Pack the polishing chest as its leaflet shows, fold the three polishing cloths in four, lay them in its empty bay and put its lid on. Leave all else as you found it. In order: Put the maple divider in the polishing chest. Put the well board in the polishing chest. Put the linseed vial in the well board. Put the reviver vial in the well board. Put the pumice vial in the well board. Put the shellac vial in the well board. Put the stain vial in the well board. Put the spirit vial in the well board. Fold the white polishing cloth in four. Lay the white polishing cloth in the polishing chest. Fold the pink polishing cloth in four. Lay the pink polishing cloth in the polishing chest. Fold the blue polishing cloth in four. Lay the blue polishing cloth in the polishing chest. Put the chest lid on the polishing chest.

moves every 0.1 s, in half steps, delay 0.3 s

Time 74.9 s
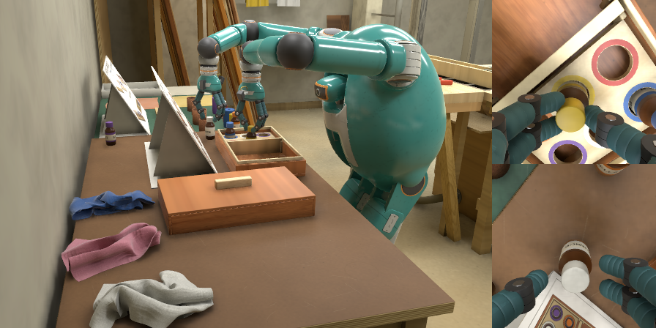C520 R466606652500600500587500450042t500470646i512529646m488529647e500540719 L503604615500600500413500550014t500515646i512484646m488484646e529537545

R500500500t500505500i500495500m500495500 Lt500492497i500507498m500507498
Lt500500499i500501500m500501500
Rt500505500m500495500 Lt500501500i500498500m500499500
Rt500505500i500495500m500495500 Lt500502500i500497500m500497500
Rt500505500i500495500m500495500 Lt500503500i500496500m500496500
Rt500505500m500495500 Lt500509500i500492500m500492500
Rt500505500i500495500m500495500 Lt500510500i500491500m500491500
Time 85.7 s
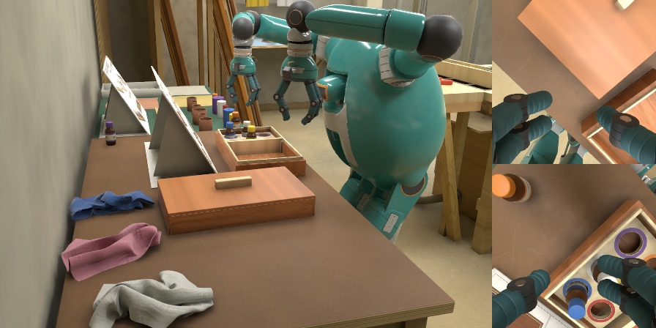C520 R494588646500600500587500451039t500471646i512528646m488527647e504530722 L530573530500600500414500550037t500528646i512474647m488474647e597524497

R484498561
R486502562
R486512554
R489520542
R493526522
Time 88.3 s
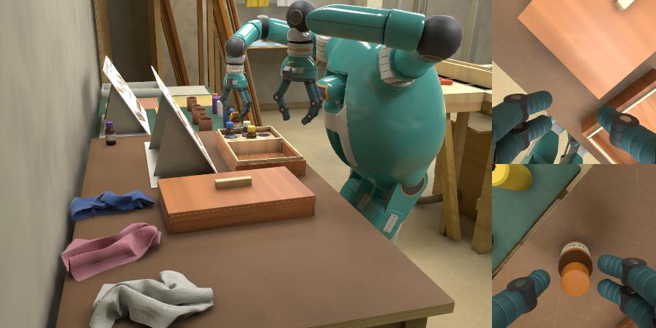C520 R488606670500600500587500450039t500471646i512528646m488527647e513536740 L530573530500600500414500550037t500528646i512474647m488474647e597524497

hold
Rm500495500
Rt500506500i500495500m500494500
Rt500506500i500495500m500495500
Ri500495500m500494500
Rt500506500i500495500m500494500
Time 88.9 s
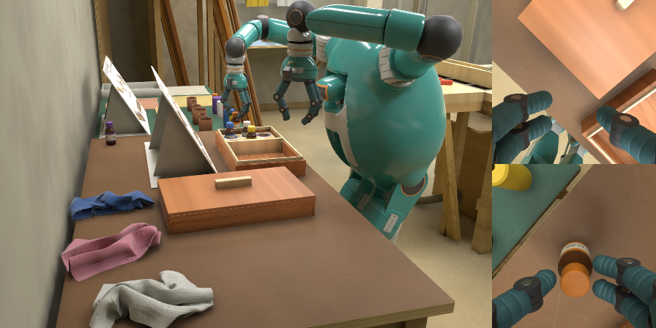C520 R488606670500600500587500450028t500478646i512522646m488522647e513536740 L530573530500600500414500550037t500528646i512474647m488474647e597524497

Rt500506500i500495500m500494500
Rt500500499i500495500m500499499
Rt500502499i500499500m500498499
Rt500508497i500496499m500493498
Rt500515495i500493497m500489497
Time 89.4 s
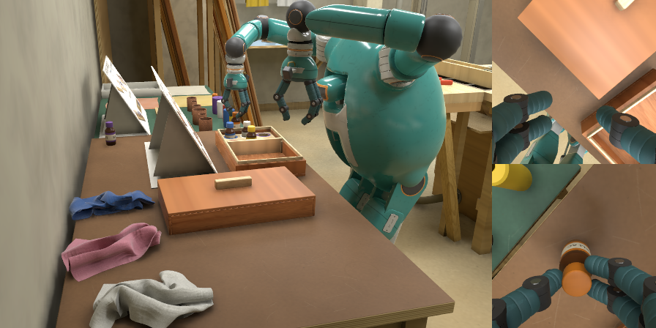C520 R488606670500600500587500450017t500482646i512516647m488517647e513536740 L530573530500600500414500550037t500528646i512474647m488474647e597524497

Ri500492497
Rm500489496
Rt500512495i500492497
hold
hold
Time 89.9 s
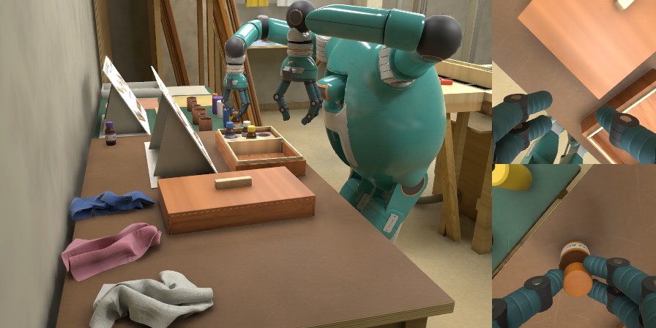C520 R488606670500600500587500450014t500485646i512516647m488516647e513536740 L530573530500600500414500550037t500528646i512474647m488474647e597524497

R500486500
R502470500
R502452500
R502440500
R504434500t500513494i500491496m500488495
R506436498500502498500t500515494i500489496m500486495
R510446490t500516493i500488495m500485494
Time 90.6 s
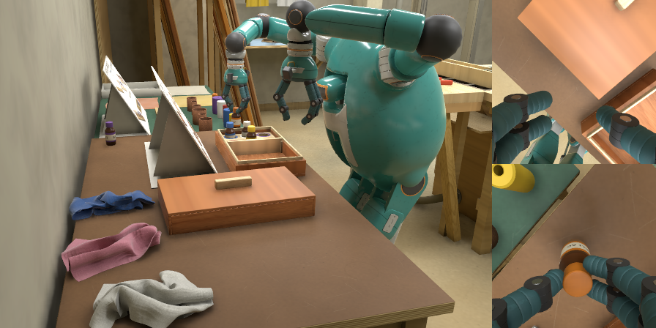C520 R488599670500600500587500450014t500485646i512516647m488516647e515533740 L530573530500600500414500550037t500528646i512474647m488474647e597524497

R515458481
R525472467
R534484457e481486469
R536490449
R538492447
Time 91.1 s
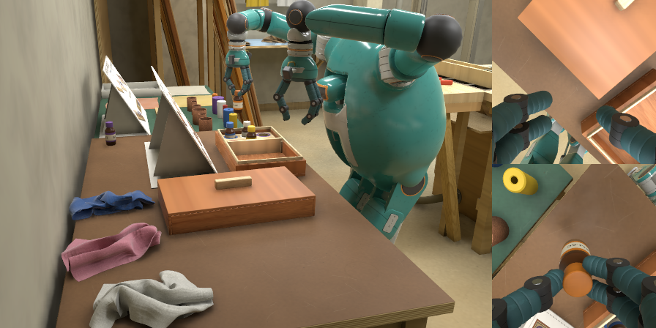C520 R491584667500600500586500450014t500485645i512515646m488516647e514528738 L530573530500600500414500550037t500528646i512474647m488474647e597524497

R538494447
R538494447
R538494447
R536494447
R532498445e478488445
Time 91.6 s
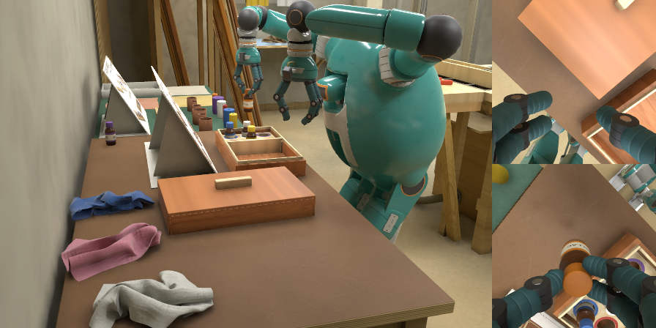C520 R502582653500600500587500450014t500485645i512515646m488516647e507526727 L530573530500600500414500550037t500528646i512474647m488474647e597524497

R528500441
R522502439
R516504439
R514506436
R514508436498500502500
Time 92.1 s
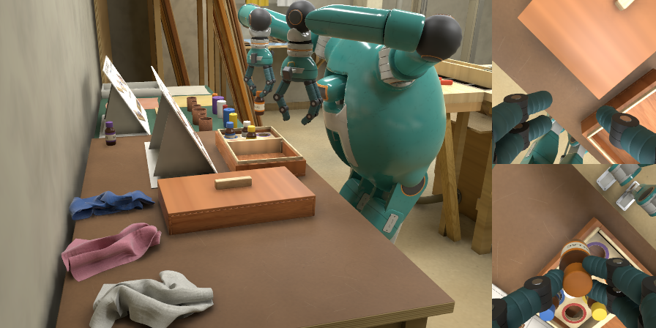C520 R511581638501600500587500450014t500485645i512515646m488516647e501524711 L530573530500600500414500550037t500528646i512474647m488474647e597524497

R514512442
R514518450
R509530464e495508460
R505540476
R502540488
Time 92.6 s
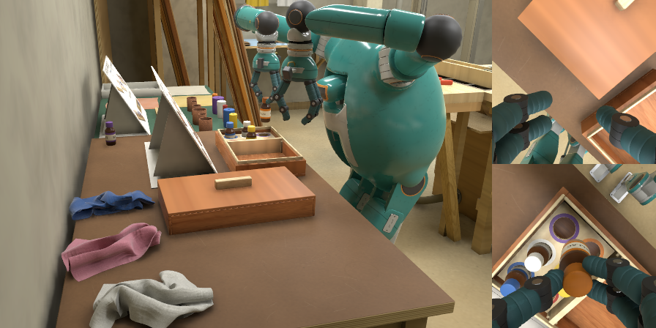C520 R515584622500600500586500450014t500485645i512515646m488516647e497526694 L530573529500600500414500550037t500528646i512474647m488474647e597524497

R500534498
R500520500
hold
hold
hold
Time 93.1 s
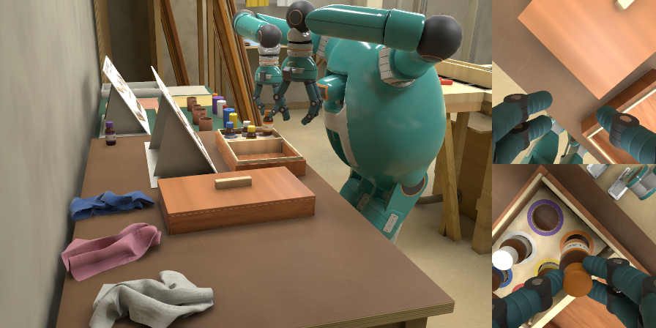C520 R516593617500600500586500450014t500485645i512515646m488516647e496530690 L530573530500600500414500550037t500528646i512474647m488474647e597524497

R502500500
R504504500
R504508500
R502508500
R500508500
R500510500
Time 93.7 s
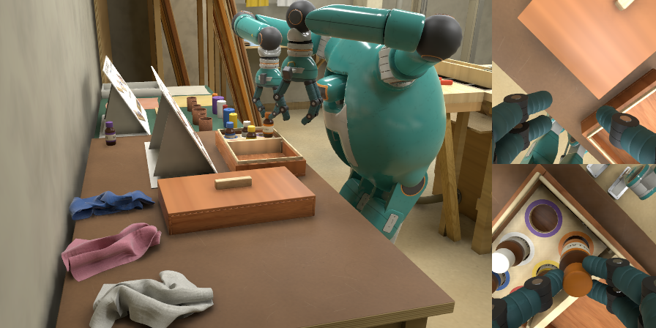C520 R517594617500600500587500450014t500485645i512515646m488516647e496530690 L530573530500600500414500550037t500528646i512474647m488474647e597524497

R500510500
R500510500
R500510500
R500510500
R500510500
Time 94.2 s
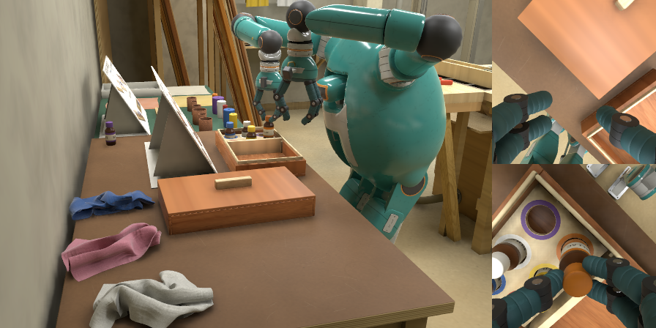C520 R517597617500600499586500450014t500485645i512515646m488516647e496532689 L530573530500600500414500550037t500528646i512474647m488474647e597524497

R500510500
R500510500
R500510500
R500510500
R500510500
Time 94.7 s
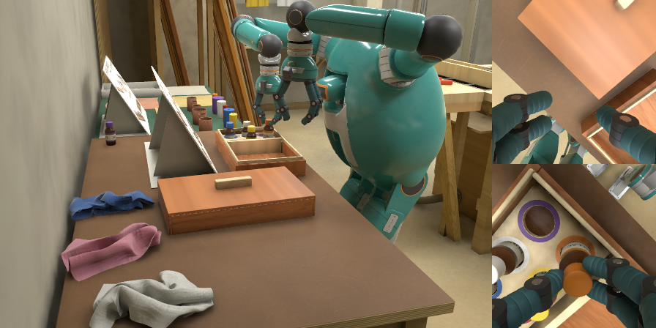C520 R517600617500600500586500450014t500485645i512515646m488516647e495534689 L530573530500600500414500550037t500528646i512474647m488474647e597524497

R500510500
R502510500
R502510500
R500510500
R500508500
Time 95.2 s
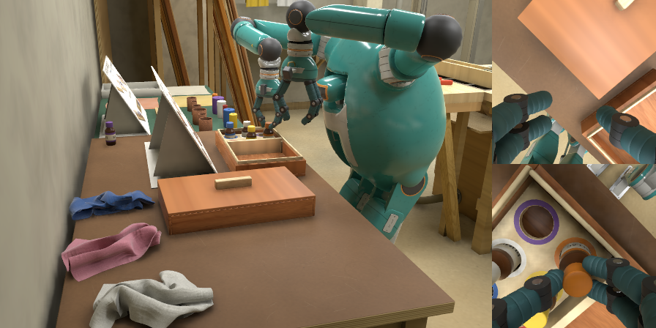C520 R517602617500600499586500450014t500485645i512515646m488516647e495535689 L530573530500600500414500550037t500528646i512474647m488474647e597524497

hold
R500500500
hold
hold
hold
hold
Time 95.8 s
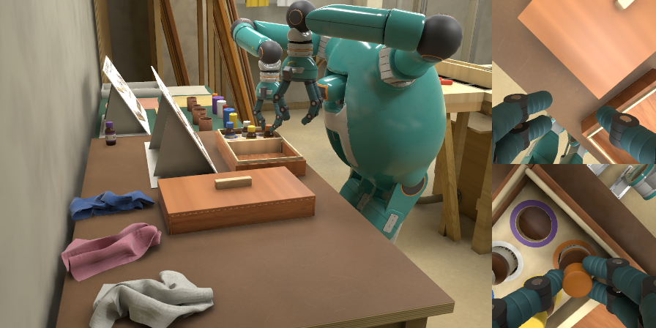C520 R517604617500600499586500450014t500485645i512515646m488516647e495536689 L530573530500600500414500550037t500528646i512474647m488474647e597524497

hold
Rt500508497i500494498m500493498
Rt500501500i500499500m500499500
Rt500499500i500502500m500502500
Rt500498500i500503500m500503500
Rt500497500i500504500m500504500
Rt500491500i500508500m500508500
Rt500490499i500509500m500508499
Ri500507500
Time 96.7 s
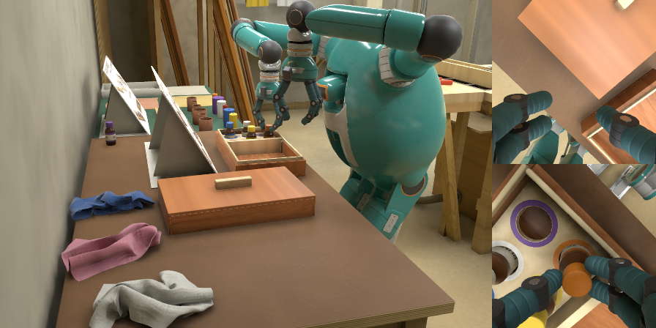C520 R517604617500600500586500450020t500482646i512518646m488519647e495536689 L530573530500600500414500550037t500528646i512474647m488474647e597524497

Rt500497500m500503500
hold
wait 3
R500484500t500498500i500501500m500501500
R500466500502500500500
R498448502
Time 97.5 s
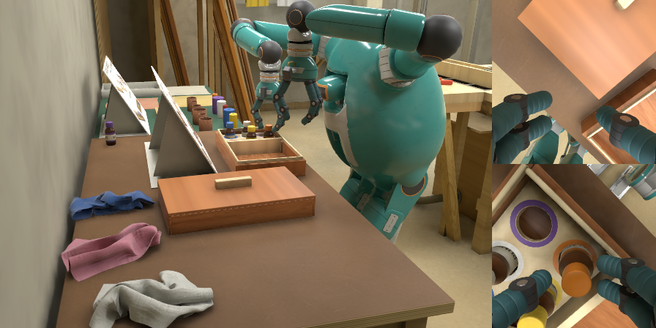C520 R517604617500600499586500450037t500473646i512527646m488527647e495536689 L530573530500600500414500550037t500528646i512474647m488474647e597524497

R494438504500498500500
R486442511500496500500
R475458523500494500500
R461476537498492500500
R450488546496490500500
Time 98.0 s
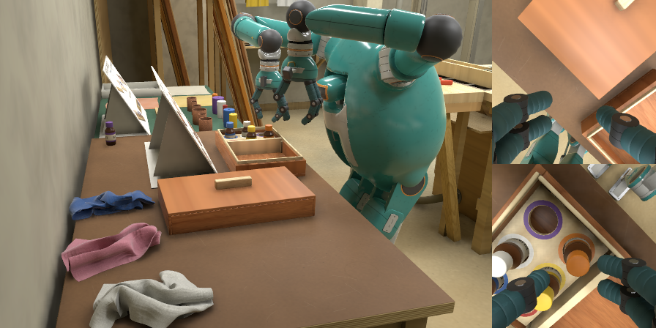C520 R516592618500600500587500451040t500471646i512527646m488528647e496529691 L530573529500600500414500550037t500528646i512474647m488474647e597524497

R446496550496488502500
R444498550496486502500
R444498550498488502500e514502559
R444500550498488502500e516500555
R444498550496488502500
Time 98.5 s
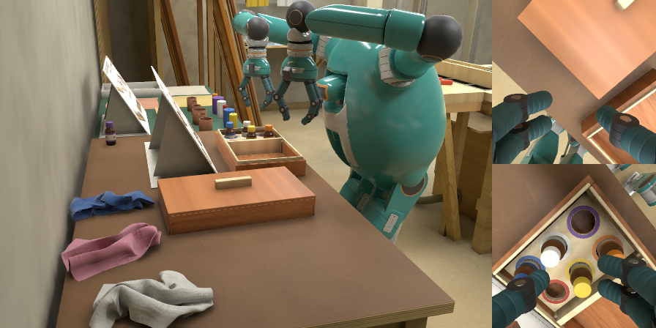C520 R504587629499600497591499459040t500471646i512527646m488528647e498530707 L530573530500600500414500550037t500528646i512474647m488474647e597524497

R444498552496488502500
R444498552498488500500
R442498550498488500500
R442498550496488502500
R444498552496488502500
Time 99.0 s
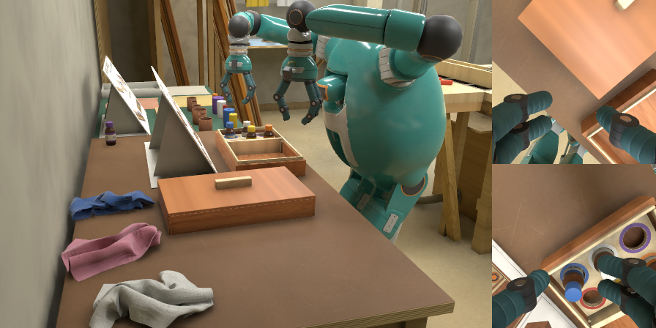C520 R488587642499600493595499470040t500471646i512527646m488528647e503531721 L530573530500600500414500550037t500528646i512474647m488474647e597524497

R444498552498488502500
R444498550498488502500
R444498550496488502500e513498520
R444500548496486502500
R443502540498486502500
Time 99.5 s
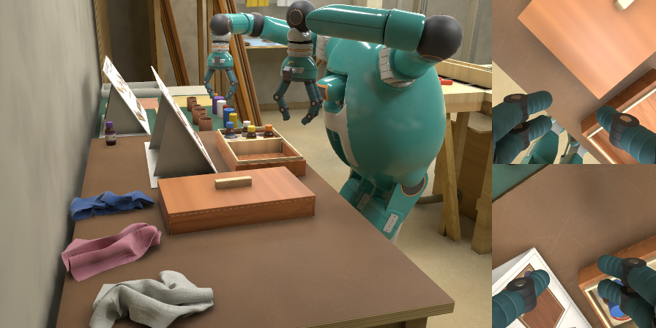C520 R472586656499599490598499481040t500471646i512527646m488528647e507533730 L530573530500600500414500550037t500528646i512474647m488474647e597524497

R441506528498488502500
R436510510498486502500
R434516496500486500500
R433520484502486500500
R431520480500486502500
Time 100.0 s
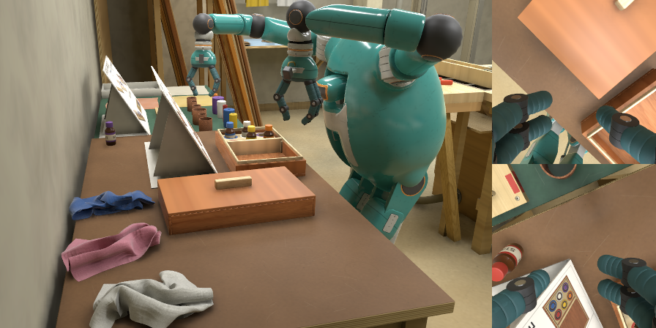C520 R456586666499599486600500493040t500471646i512527646m488528647e506535729 L530573530500600500414500550037t500528646i512474647m488474647e597524497

R429520477500484502500
R431518480500486500500
R445514482502488500500
R460510487502492502500
R480506493
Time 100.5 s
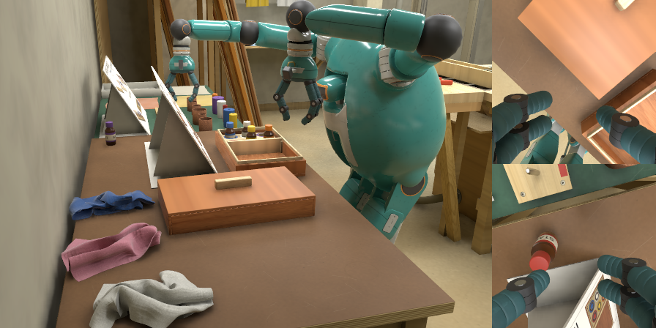C520 R438592662502599486600499508040t500471646i512527646m488528647e497541710 L530573530500600500414500550037t500528646i512474647m488474647e597524497

R494502500
hold
hold
R500506500
R500514498
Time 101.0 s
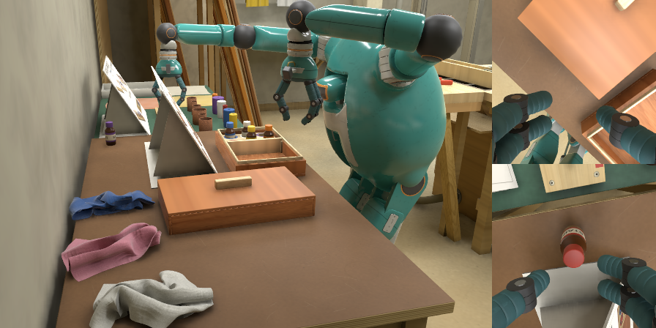C520 R431594659502599487599500512040t500471646i512527646m488528647e496542702 L530573530500600500414500550037t500528646i512474647m488474647e597524497

R500522498e500504502
R500526496498498500500
R498526498
R498528496
R500528496
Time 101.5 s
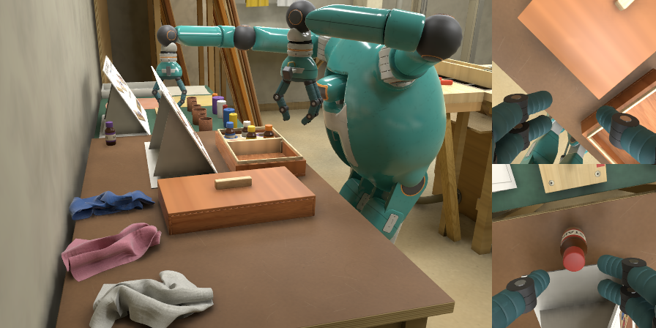C520 R431597659502599487599500512040t500471646i512527646m488528647e496543702 L530573530500600500414500550037t500528646i512474647m488474647e597524497

R500526498
R500522498
R500516498
R500508500
hold
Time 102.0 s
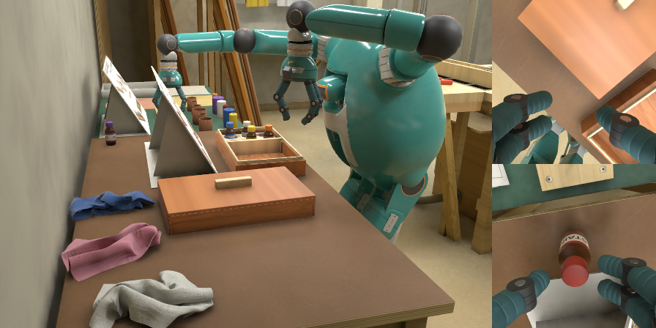C520 R431605658502599486599500513040t500471646i512527646m488528647e495547702 L530573530500600500414500550037t500528646i512474647m488474647e597524497

hold
hold
Rt500506500i500496500m500494500
hold
Rt500506500i500496500
Rt500506500i500496500m500494500
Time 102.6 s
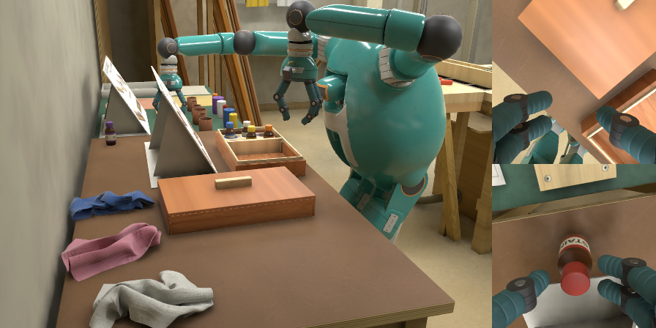C520 R431606658502599486599500513038t500472646i512527646m488527647e495547702 L530573530500600500414500550037t500528646i512474647m488474647e597524497

Rt500506500i500496500m500494500
Rt500506500i500496500m500494500
Rt500506500i500496501m500494500
Rt500506500i500496501m500494500
Rt500500499i500495500m500499499
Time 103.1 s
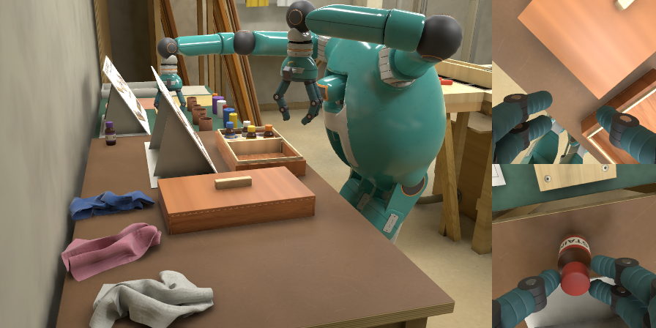C520 R431606658502599486599500513020t500482646i512520646m488517647e495547702 L530573530500600500414500550037t500528646i512474647m488474647e597524497

Ri500494499
Ri500494499
Rt500507498i500498499m500495499
Rt500514496i500495498m500491498
Rt500516495i500494497m500490497
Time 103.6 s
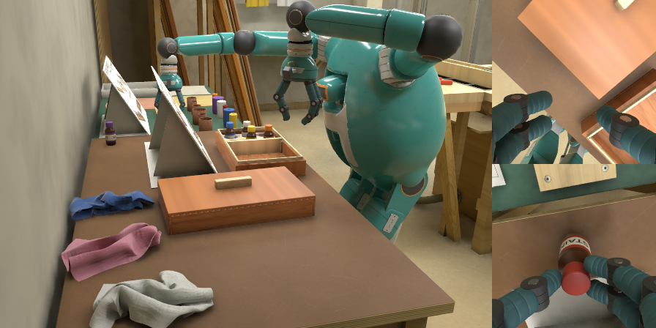C520 R431606658502599486599500513018t500481646i512515647m488517647e495547702 L530573530500600500414500550037t500528646i512474647m488474647e597524497

Rt500513495i500492496m500489496
Ri500491497m500488496
Ri500490497
Rt500512495
Rm500487495
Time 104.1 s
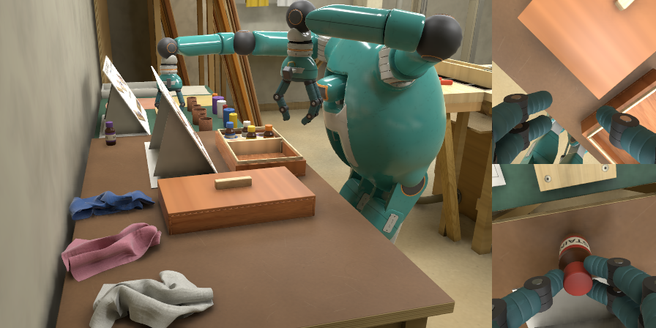C520 R431606658502599486599500513014t500485645i512516646m488516647e495547702 L530573530500600500414500550037t500528646i512474647m488474647e597524497

R500492502t500513495i500490496
R502478504
R508458506
R518444511500502502500t500514494i500490496m500486495
R530440509500504500500t500516493i500489496m500485494
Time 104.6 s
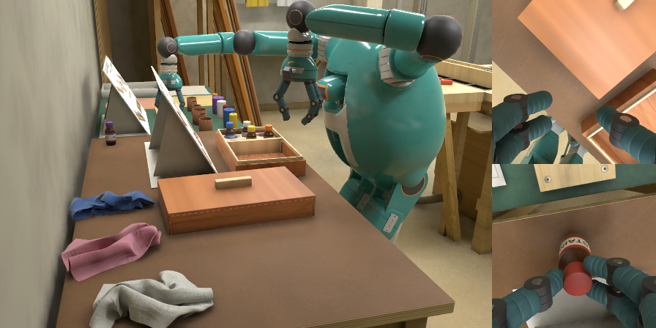C520 R431604658502599486599500513014t500485645i512516647m488516647e495546703 L530573530500600500414500550037t500528646i512474647m488474647e597524497

R540446507498510500500i500488496e516464549
R550452502498512500500
R560458500500514500500
R564462498500516498500
R564462498500516498500
